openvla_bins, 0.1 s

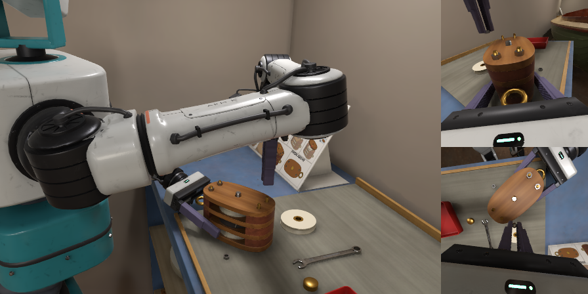R 113 74 864, -2 93 37, -7 -37 93, 12. L 19 188 912, 76 51 -40, -59 30 -75, 98. Base. Camera 552, 1 -93 -38

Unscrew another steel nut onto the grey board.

129 134 143 127 160 141 0 128 128 128 128 128 128 176 128 128 128
